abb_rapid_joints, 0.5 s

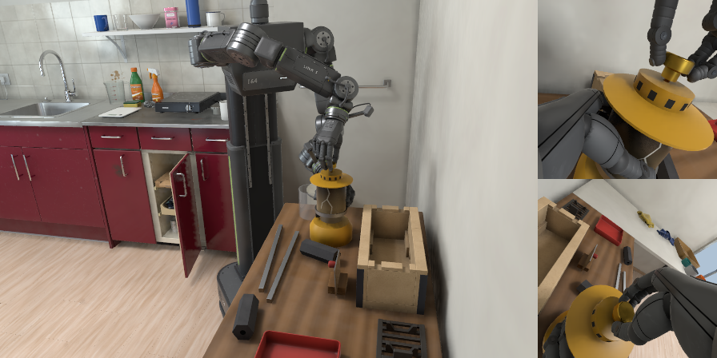R joints 100 -8 -128 64 86 -80 126, 589 1 222, 0 0 -100, 59 -81 0, 23, tips 13 23 104, 20 59 105, 6 59 105, -8 34 55, -18 33 50. L joints 14 4 -39 85 137 46 -47, 586 4 120, 67 -57 -47, -65 -76 -1, 75, tips 13 4 104, 18 -83 105, 3 -83 106, -10 -80 103, -24 -79 90. Torso joints 815. Base. Camera 1563 -506 624, -88 30 -37, 34 94 -5
T_ROB_R: MoveAbsJ [99.9,-7.9,-127.6,63.9,85.5,-80.4,126.5], vmax, fine, tool0;
T_ROB_R: g_MoveTo 23.4;
T_ROB_R: Set_thumb [12.8,23.2,104.2];
T_ROB_R: Set_index [20.2,59.2,105.5];
T_ROB_R: Set_middle [5.6,59.3,105.4];
T_ROB_R: Set_ring [-8.2,34.2,54.7];
T_ROB_R: Set_little [-17.8,33.2,49.7];
T_ROB_L: MoveAbsJ [14.0,3.8,-39.3,85.2,136.9,45.7,-47.1], vmax, fine, tool0;
T_ROB_L: g_MoveTo 74.6;
T_ROB_L: Set_thumb [13.2,4.3,104.4];
T_ROB_L: Set_index [17.8,-83.2,105.2];
T_ROB_L: Set_middle [3.4,-82.6,105.5];
T_ROB_L: Set_ring [-10.0,-80.1,102.7];
T_ROB_L: Set_little [-23.6,-79.2,89.8];
Set_torso [814.6];
Set_base [0.0,0.0,0.0];

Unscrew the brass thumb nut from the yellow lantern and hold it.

T_ROB_R: MoveAbsJ [102.2,-6.1,-128.3,69.2,83.5,-76.7,124.1], vmax, fine, tool0;
T_ROB_R: g_MoveTo 5.7;
T_ROB_R: Set_thumb [13.9,37.3,99.4];
T_ROB_R: Set_index [19.1,48.2,102.5];
T_ROB_R: Set_middle [4.4,48.5,101.4];
T_ROB_R: Set_ring [-8.2,34.1,50.5];
T_ROB_R: Set_little [-17.6,33.2,46.2];
T_ROB_L: MoveAbsJ [13.9,3.8,-39.2,85.2,137.2,45.6,-47.0], vmax, fine, tool0;
T_ROB_L: g_MoveTo 59.6;
T_ROB_L: Set_thumb [11.4,-12.4,106.0];
T_ROB_L: Set_index [17.0,-76.4,106.4];
T_ROB_L: Set_middle [4.4,-77.6,105.5];
T_ROB_L: Set_ring [-10.2,-77.3,102.6];
Set_base [0.0,0.3,0.0];
